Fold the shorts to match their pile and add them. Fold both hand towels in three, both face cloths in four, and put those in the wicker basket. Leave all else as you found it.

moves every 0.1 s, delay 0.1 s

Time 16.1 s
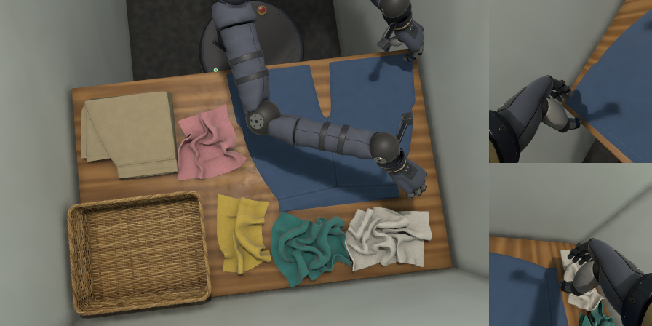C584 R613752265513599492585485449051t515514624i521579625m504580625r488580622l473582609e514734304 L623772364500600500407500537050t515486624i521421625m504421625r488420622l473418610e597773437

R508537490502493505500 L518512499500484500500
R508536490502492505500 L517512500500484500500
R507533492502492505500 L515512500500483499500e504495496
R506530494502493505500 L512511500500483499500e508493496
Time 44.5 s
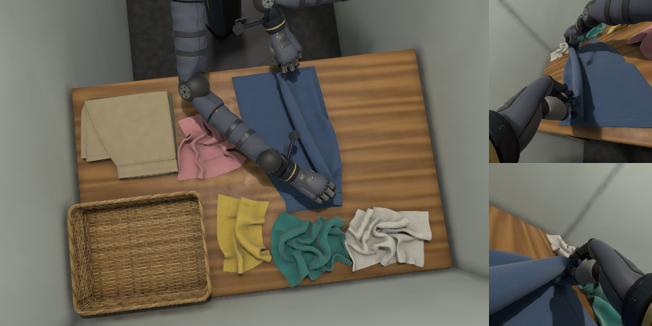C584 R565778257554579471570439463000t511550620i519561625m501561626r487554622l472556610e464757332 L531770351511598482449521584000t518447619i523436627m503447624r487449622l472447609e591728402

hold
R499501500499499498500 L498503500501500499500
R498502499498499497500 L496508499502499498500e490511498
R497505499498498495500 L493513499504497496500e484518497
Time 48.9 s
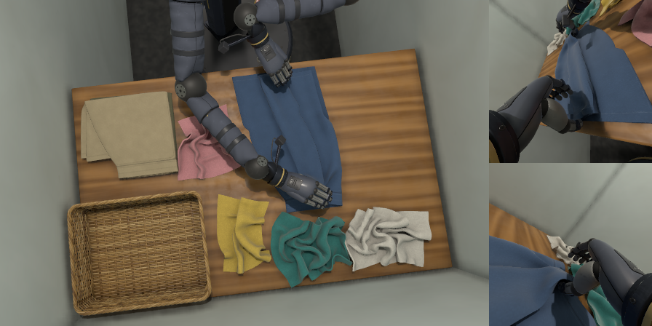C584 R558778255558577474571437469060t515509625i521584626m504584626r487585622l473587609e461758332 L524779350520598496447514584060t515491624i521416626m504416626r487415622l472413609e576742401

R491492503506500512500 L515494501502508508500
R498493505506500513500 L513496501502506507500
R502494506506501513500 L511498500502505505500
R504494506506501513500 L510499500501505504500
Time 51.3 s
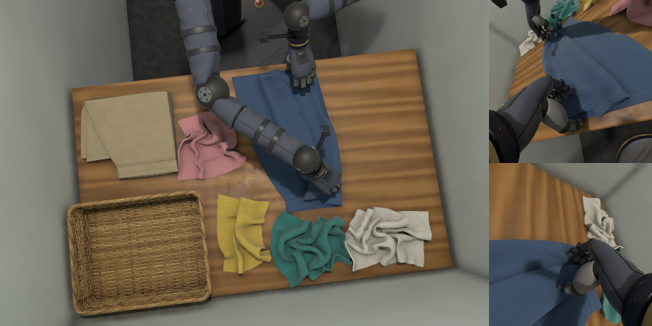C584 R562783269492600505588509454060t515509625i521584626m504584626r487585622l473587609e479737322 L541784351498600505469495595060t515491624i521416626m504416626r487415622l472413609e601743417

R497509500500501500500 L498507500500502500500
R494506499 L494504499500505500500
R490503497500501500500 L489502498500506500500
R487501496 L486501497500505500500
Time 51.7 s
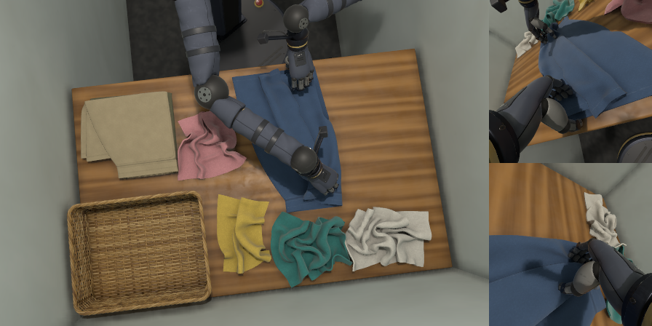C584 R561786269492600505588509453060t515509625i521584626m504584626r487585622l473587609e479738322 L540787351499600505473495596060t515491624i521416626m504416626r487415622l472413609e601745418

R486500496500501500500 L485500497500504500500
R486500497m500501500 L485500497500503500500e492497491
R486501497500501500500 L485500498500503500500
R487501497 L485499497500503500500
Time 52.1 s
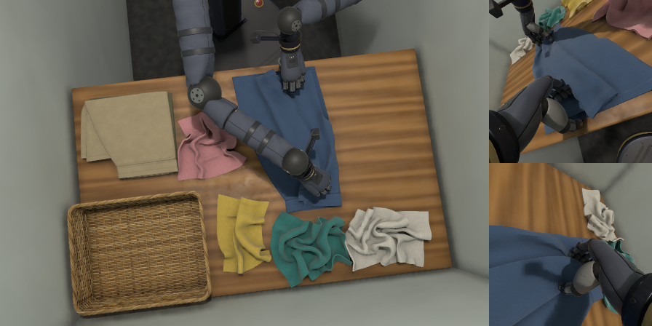C584 R555786267492600505587509452060t515509625i521584626m504584626r487585622l473587609e474739322 L533787349499600505479495598060t515491624i521416626m504416626r487415622l472413609e598744415

R487500497 L485499497500503500500
R486500497 L485500497500503500500
R486500497500501500500 L485500497500503500500
R487500496 L486500497500502500500
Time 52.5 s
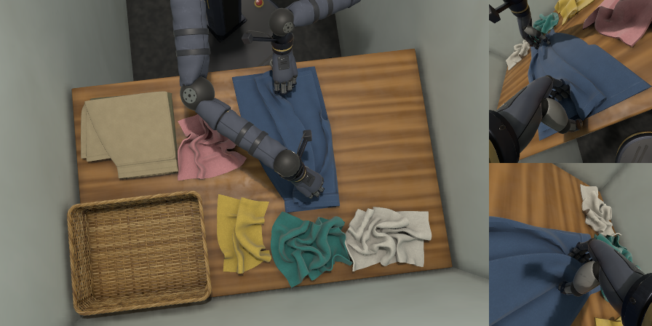C584 R549786266493600504587509451061t515509625i521584626m504585625r487585622l473587609e469740322 L527787348499600505483495598060t515491624i521416626m504416626r487415622l472413609e594744411

R490500497m500499500 L488500498500502500500
R492500498e493496498 L492500499
Ri500500499 L496500500
L498500500
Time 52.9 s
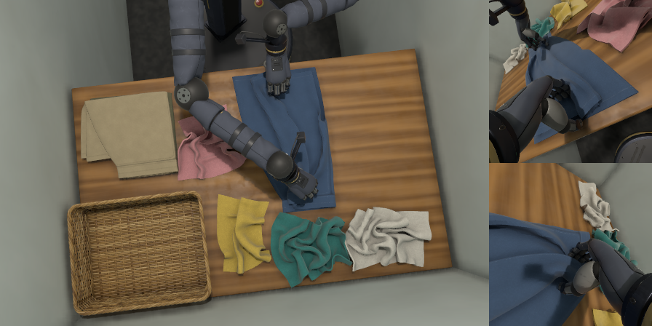C584 R545786264493600504587508451061t515509625i521584626m504585626r487585622l473587609e465739321 L522787347500600505486495599060t515491624i521415626m504416626r487415622l472413609e590744409

hold
hold
Ri500500501
Le504492498
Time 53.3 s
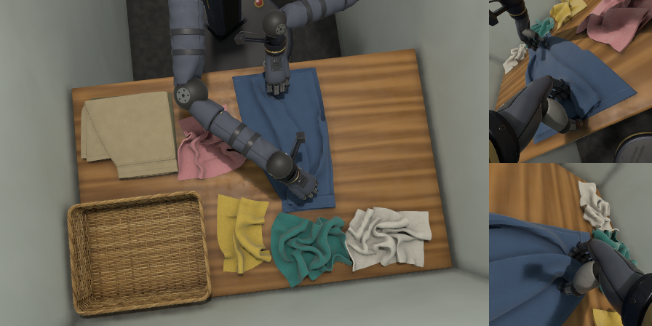C584 R545786264493600504587508451061t515509625i521585625m504584626r487585622l473587609e464739321 L522787347500600505486495599060t515491624i521415626m504416626r487415622l472413609e590744409

Le506482494
Ri500499500m500499499 Le507478493
R499499499500500501500 L498500500500501500500
R497497499 L496500499500503500500
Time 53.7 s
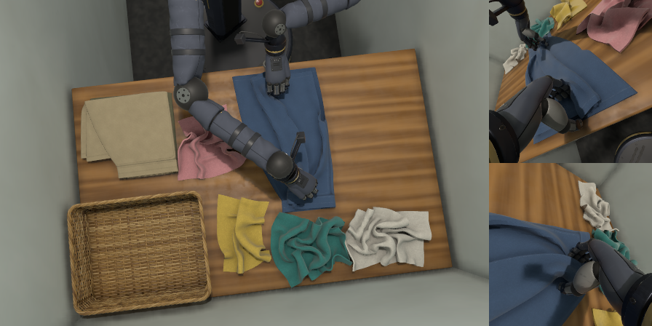C584 R545786264493600505587509451060t515509625i521584626m504584625r487585622l473587609e464739321 L522787347500600505486495599060t515491624i521415626m504416626r487415622l472413609e591739407

R495496499501501502500 L492500498500505501500e496505500
R492497498m500501501 L487499497500506501500e492510500
R490499497501501501500 L484500498500506500500e487514499
R487500497501501501500 L484500498500505500500e487511498
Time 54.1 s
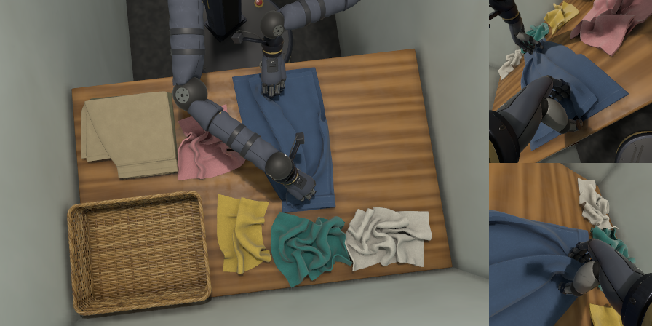C584 R543785264491599505586511450060t515509625i521584625m504584625r487585622l473587609e464738321 L518787346499600505493494600060t515491624i521415626m504416626r487415622l472413609e590740406

R487500497501501501500 L485500497500505500500
R487500497500501501500 L484500497499505500500
R488500497500501501500 L484500498499504500500
R488499497501501501500 L485500498500504500500
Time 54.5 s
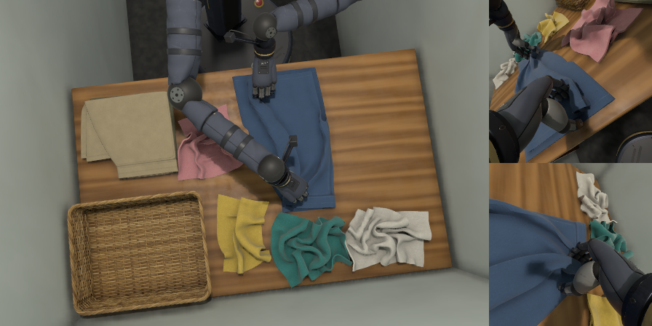C584 R537785262489599506585513449060t515509625i521584625m504585626r487585622l473587609e460737321 L511787345500600505500495600060t515491624i521415626m504416626r487415622l472413609e585742405

R487499497 L485500498500505500500
R486500497500501501500 L484499497500505500500
R487500497 L484499497500505500500
R487499497500501500500 L484499498500505500500
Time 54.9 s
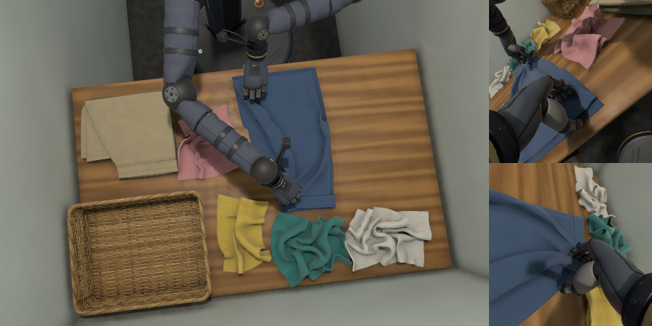C584 R531785261488599507584514448060t515509625i521584625m504585626r487585622l473587609e457737321 L504787344500600505507495600060t515491624i521415626m504416626r487415622l472413609e580742402

R486499497 L485499498500505500500
R486499498500502500500 L485499498500505500500
R486498497 L485499498500505500500
R487498497 L484498498500505501500e491491493
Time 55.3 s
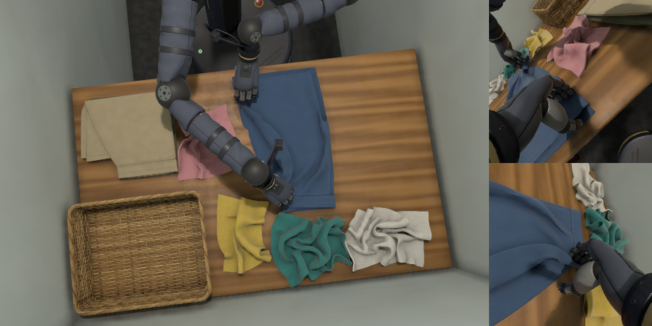C584 R525785260488599507583514446060t515509625i521584625m504585626r487585622l473587609e452737321 L498786343501600505515494599060t515491624i521415626m504416626r487415622l472413609e575742400

R488499498501501500500 L487498498500504500500e494486492
R491499498 L491498499499503500500e496487493
R495499499500501500500 L495499500e499493497
L498499500
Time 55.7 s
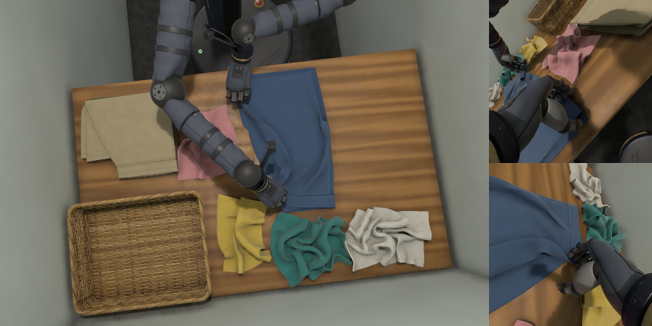C584 R521784259489599508582514445061t515509625i521584625m504585626r487585622l473587609e449736322 L493786342501600505520495598060t515491624i521415626m504416626r487415622l472413609e572737397

hold
hold
hold
hold
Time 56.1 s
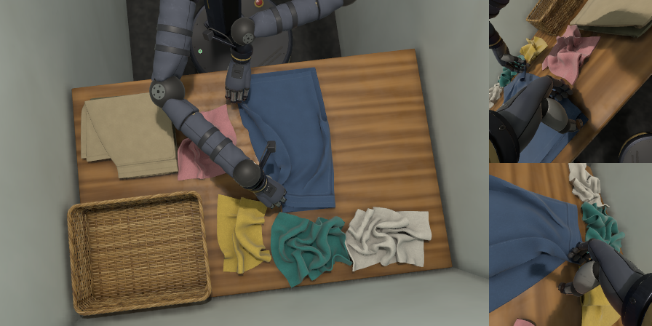C584 R521784259489599508582514445061t515509625i521584625m504585626r487585622l473587609e449736322 L492785342501600505520495598060t515491624i521415626m504416626r487415622l472413609e572736397

R493499497 L500497500500501500500
R486498495 L501492500e500503501
R485493498500499500500 L504483499499500500500
R490488504500498500500 L508476498498498500500
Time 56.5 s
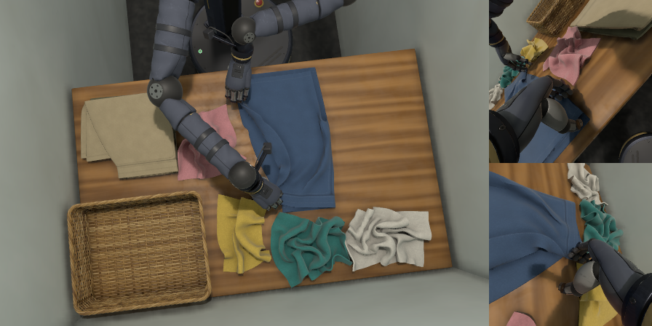C584 R517783257488599508582514445061t515509625i521584625m504585626r487585622l473587609e447735322 L493783342501600505521495598060t515491624i521415626m504416626r487415622l472413609e572737397

R499484512500497500500 L519475498497495500500
R507483520500496499500 L529480499496493501500
R510485524500497499500 L534485499496492501500
R511488524500497500500 L535487498497493500500
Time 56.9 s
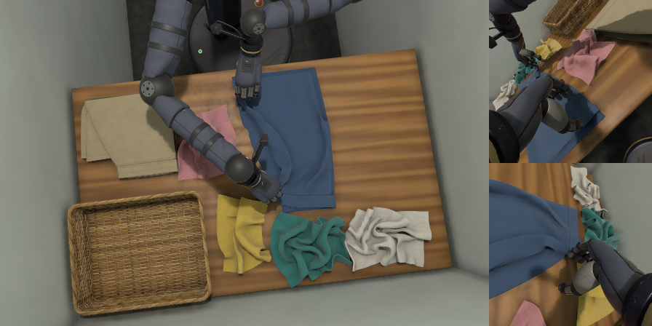C584 R517777263489599507585513449060t515509625i521584625m504585626r487585622l473587609e442734323 L502774341500600499513501599060t515491624i521415626m504416626r487415622l472413609e578734398

R510491523500497500500 L535489497497493500500
R510493523500497499500 L536492497497493500500
R510497522500496499500 L536494497497493500500e525497513
R510500521500495500500 L536495496498494500500e524489511
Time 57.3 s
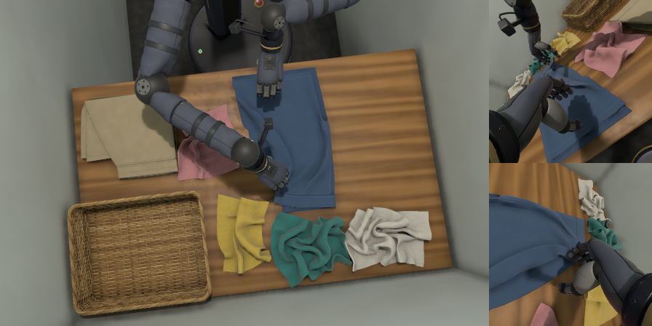C584 R522773273490599506587512453060t515509625i521584625m504585626r487585622l473587609e439733324 L517769339500600495503505600060t515491624i521415626m504416626r487415622l472413609e589733403

R510502520500495500500 L537496495499494500500e524488512
R510503519500496499500 L537497495499494500500e521493513
R509504518500496499500 L536498495499494500500e520497514
R509505517500496500500 L536498495499494500500
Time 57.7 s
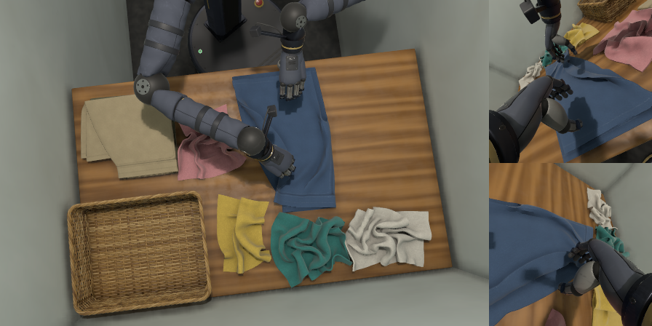C584 R526774282490599505590511459060t515509625i521584625m504585626r487585622l473587609e439734324 L533768337500600492494508600060t515491624i521415626m504416626r487415622l472413609e599730408

R509506517500496500500 L537498495499495500500
R509506517500496499500 L537498494499495499500
R509507517500496499500 L537499494499495499500
R508507516500496500500e502501500 L535499494498495500500
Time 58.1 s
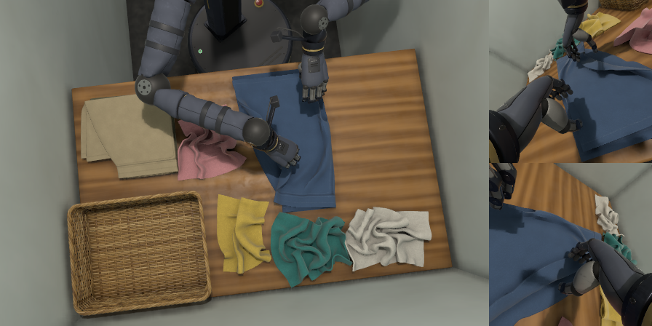C584 R530777289490599504593511464060t515509625i521584625m504585626r487585622l473587609e439736325 L549767335501600491486509599060t515491624i521415626m504416626r487415622l472413609e606729415

R507506513500497500500 L529500496499496500500
R505505509500498500500 L521500497
R503503505 L510500499500499500500
hold
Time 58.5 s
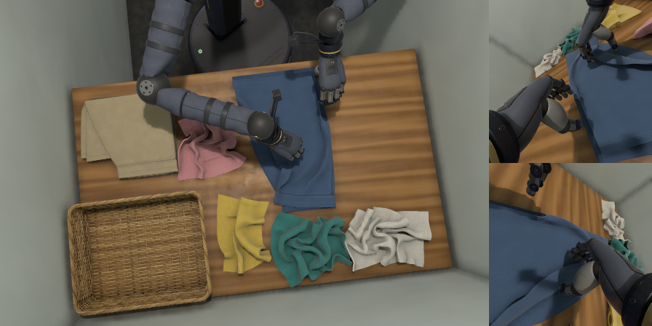C584 R532779294490599503594511468060t515509625i521584625m504585626r487585622l473587609e439737325 L560767333502599490481510598060t515491624i521415626m504416626r487415622l472413609e611729420

L500500500
L500500500
R500500500
R500503500
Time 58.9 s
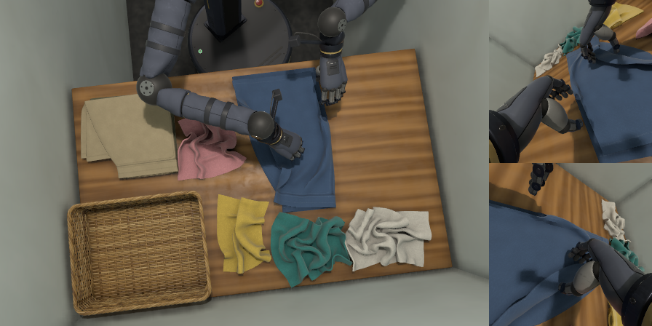C584 R532779294490599503594511468060t515509625i521584625m504585626r487585622l473587609e440737325 L560767333502599490481510598060t515491624i521415626m504416626r487415622l472413609e612729420

R499506500
R499510500
R498511499501500501500
R495510498
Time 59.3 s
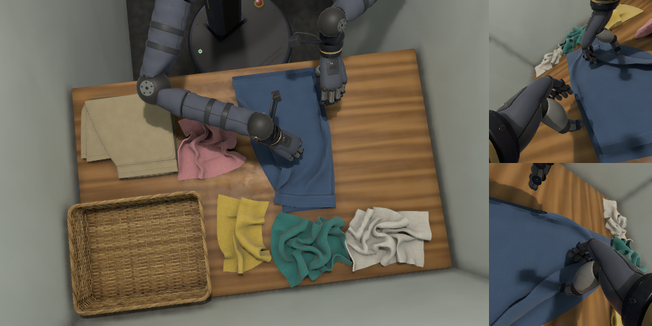C584 R532783294490599504594511468060t515509625i521584625m504585626r487585622l473587609e439738325 L560767333502599490481510598060t515491624i521415626m504416626r487415622l472413609e612729420

R491508496500501501500
R487504494500502502500
R485501493
R484500493501501501500
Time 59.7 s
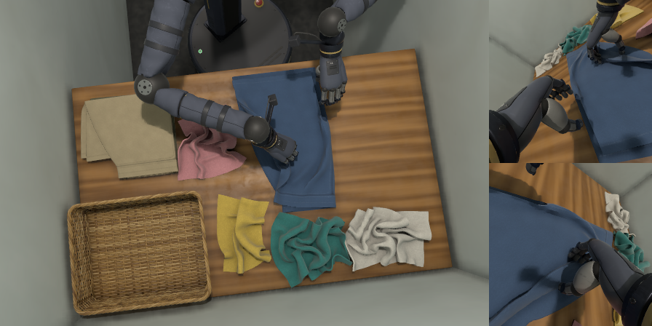C584 R528785292487599505593513466060t515509625i521584625m504585626r487585622l473587609e438738326 L560767333502599490481510598060t515491624i521415626m504416626r487415622l472413609e611729420

R484500493
R484499493500502501500
R483500492
R484500493500501501500
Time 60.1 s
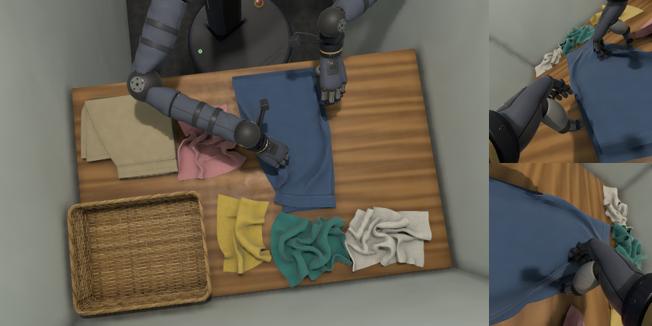C584 R521785289486599505592515464060t515509625i521584625m504585626r487585622l473587609e433736327 L560767333502599490481510598060t515491624i521415626m504416626r487415622l472413609e611729420

R484500493501501501500
R483500493501502501500
R483500493500502501500
R484499493500502501500
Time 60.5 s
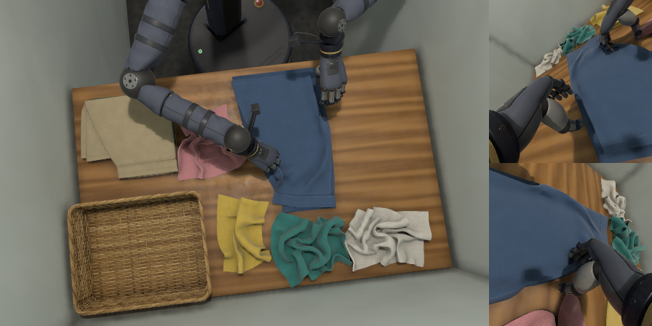C584 R513785286485599506591516463060t515509625i521584625m504585626r487585622l473587609e429733328 L560767333502599490481510598060t515491624i521415626m504416626r487415622l472413609e612729420

R484499493500503500500
R483498493500503500500
R483497494500502501500
R484497494500503501500
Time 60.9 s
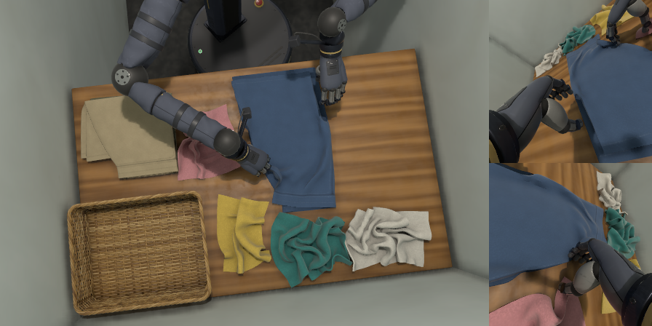C584 R506785283485599507590516459060t515509625i521584625m504585626r487585622l473587609e425731330 L560767333502599490481510598060t515491624i521415626m504416626r487415622l472413609e612729420

R484496495500506500500
R483490498499510498500
R482484502498514496500
R482477506497515496500
